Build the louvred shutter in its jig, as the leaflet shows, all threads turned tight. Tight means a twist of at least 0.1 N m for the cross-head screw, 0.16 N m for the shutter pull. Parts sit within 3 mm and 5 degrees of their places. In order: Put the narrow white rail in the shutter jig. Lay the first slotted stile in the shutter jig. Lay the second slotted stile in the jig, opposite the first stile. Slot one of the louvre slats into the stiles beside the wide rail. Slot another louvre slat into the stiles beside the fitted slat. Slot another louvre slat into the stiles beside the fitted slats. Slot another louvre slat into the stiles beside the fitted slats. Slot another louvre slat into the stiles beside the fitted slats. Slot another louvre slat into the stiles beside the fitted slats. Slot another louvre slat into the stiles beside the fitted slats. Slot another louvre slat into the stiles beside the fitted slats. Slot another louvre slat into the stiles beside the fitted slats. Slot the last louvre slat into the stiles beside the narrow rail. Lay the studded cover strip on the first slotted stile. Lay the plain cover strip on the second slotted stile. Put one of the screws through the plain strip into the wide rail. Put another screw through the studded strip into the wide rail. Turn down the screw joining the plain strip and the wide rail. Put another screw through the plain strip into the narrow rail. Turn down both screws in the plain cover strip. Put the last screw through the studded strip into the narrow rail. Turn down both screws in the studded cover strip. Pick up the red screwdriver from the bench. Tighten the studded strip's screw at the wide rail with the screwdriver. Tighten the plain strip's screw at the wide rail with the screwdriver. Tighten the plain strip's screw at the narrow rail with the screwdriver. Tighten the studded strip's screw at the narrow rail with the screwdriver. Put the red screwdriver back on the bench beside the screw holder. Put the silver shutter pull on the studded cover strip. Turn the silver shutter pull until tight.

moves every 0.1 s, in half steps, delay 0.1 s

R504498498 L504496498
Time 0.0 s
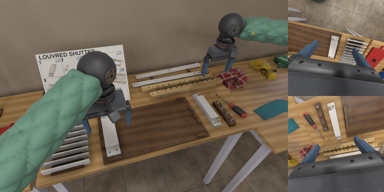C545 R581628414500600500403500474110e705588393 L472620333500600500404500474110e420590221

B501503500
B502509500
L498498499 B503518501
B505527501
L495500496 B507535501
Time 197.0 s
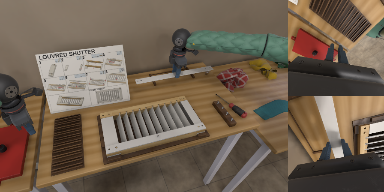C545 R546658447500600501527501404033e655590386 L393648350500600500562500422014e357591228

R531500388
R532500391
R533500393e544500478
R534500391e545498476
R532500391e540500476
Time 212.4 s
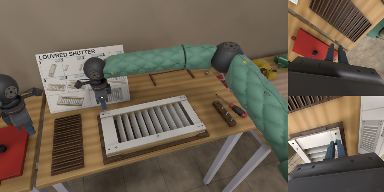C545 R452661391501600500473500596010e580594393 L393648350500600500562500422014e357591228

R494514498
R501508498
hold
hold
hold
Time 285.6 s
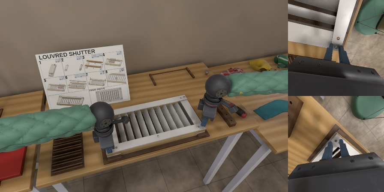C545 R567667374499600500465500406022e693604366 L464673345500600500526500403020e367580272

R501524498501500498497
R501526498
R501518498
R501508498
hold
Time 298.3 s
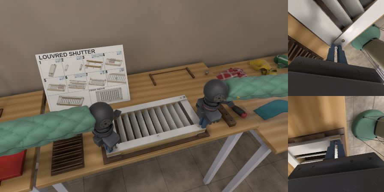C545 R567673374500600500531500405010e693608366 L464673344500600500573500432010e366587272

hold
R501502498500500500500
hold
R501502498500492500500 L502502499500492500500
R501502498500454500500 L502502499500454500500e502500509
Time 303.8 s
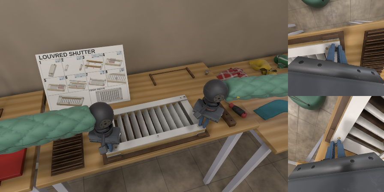C545 R567673374500600500425500566010e692607367 L464673344500600500402500521010e366583272

R502504499498614499500 L504502501500614500500
R502504499498616499500 L504502499500616500500
R502504499500616500500e495504503 L504502499501616498500e501512504
R503504497500614500500 L504502499501614498500
R503504497500614500500 L504502499500614500500e502508509
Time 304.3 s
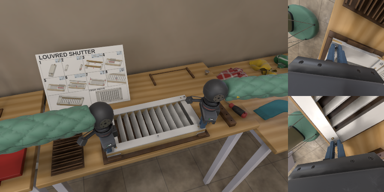C545 R567673374500600500517500598010e692607367 L463673344500600500467500594010e366584272

R503504497500614500500 L505502497500614500500
R503504497500612500500e494502505 L505502497500614500500e502506509
R501504496500612500500 L505504497500614500500
R501504496500612500500 L505504497500612500500e500504508
R501504496500612500500 L504504495500612500500
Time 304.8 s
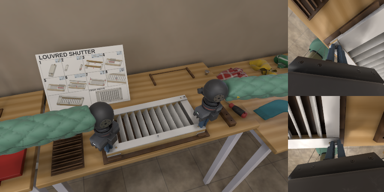C545 R567673374500600500593500536010e693607367 L463673345499600500564500577010e366585272

R501504496500612500500e494504505 L504504495498612499500e500508508
R501504496500612500500 L504504495498612499500
R501504496500614500500e497504503 L503504497500616500500e502506509
R501504496500614500500 L503504497500614500500
R499504496500616500500e494504505 L501504496500614500500e504504509
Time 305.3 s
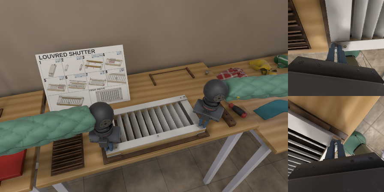C545 R567673374500600500580500440010e693608367 L464673345500600501599500486010e366586272

R499504496500606500500 L501504496500606500500
R499506496500568500500 L501504496500568500500
R499506498500528500500 L501504496500528500500
hold
hold
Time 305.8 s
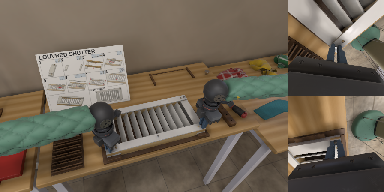C545 R567673374500600500531500405010e692608367 L464673345500600500574500432010e366587272

R499506498499502502510
hold
hold
hold
R499504496500494500500
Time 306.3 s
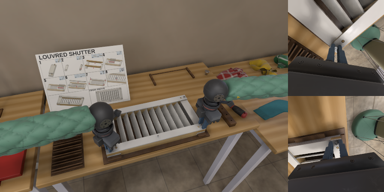C545 R567673374500600500531500405019e693608367 L464673345500600500574500432010e366587272

R499504496500456500500e494500505
R501504496500414500500
R501504498500394500500
R501504498500390500500e497502503
R501504498500390500500 Le504500509
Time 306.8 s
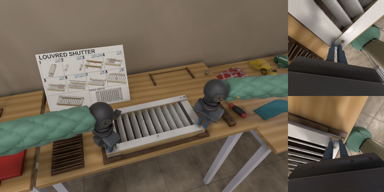C545 R567673374500600500581500441020e693608367 L464673345500600500574500432010e366587272

R501504498500390500500
R499504498500388500500
R499504496500388500500
R499504496500386500500e494506505
R501504498500390500500
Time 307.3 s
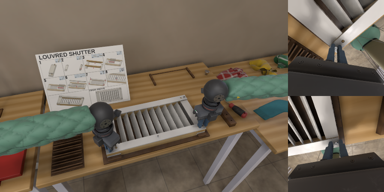C545 R567673374500600500588500547019e692608367 L464673345500600500574500432010e366586272

R501504498500390500500e497500503
R502504499500388500500
R501504498498390499500e492502506
R501504498500390500500
R501506498500390500500
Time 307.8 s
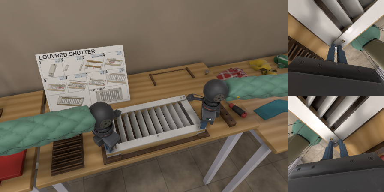C545 R567673374500600500516500599020e692607367 L464673345500600500574500432010e366586272

R499504498498390499500e492504506
R501504498498386499500
R499506496500388500500e494504505
R497506495500388500500 L501504496500502500500
R497506495498388499500e492502506
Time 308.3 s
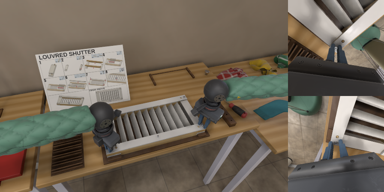C545 R567673374500600501425500566019e693607366 L464673345500600500574500432010e366586272

R501506498498388499500
R501506496498390499500e494504505
R502506494498388499500
R502504494500388500500e493502504
R501504496500388500500
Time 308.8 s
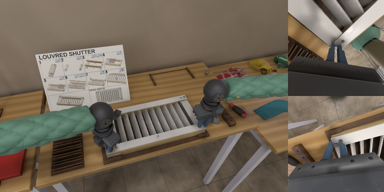C545 R567673374500600500405500469020e692607367 L464673345500600500573500432010e366586272

R501504498500390500500
R501504498501388498500e492502506
R500504500500396500500
R500506500500436500500
R502504499500474500500
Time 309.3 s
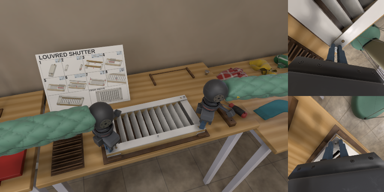C545 R567673374500600500470500405019e692607367 L464673345500600500573500432010e366586272

hold
hold
R501504498500500500481
hold
hold
R501504498500502500500
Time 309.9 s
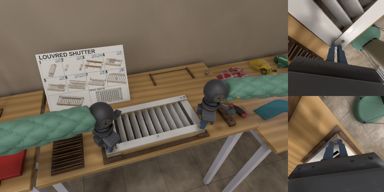C545 R567673374500600500476500403011e692607367 L464673345500600500573500432010e366586272

hold
hold
R501504498500508500500
R501506498500546500500e494502505
R501506498500588500500
R501506498500608500500
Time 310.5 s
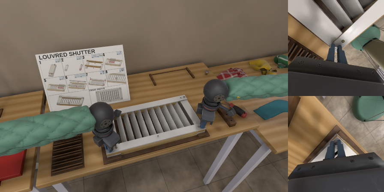C545 R567673374500600500463500407010e692607367 L464673345500600500573500432010e366586272

R501506498500614500500e494504505
R501506496500614500500
R501506496500612500500
R501506496500614500500e493506504
R499506496500614500500
